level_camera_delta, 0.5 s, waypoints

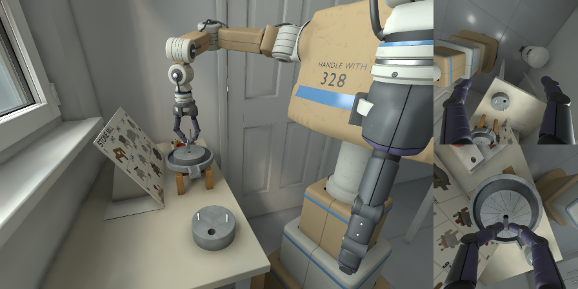R -118 293 683, 0 100 0, 96 0 -28, 7, tips 0 -12 146, 0 12 146. L 166 173 175, 0 100 0, -67 0 -74, 126, tips 0 73 146, 0 -72 147. Base. Camera 469, -1 42 91, 100 3 0

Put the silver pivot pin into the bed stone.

R501502500500500500493t500509495i500485493 L500500500t500501500i500499500 B500500500
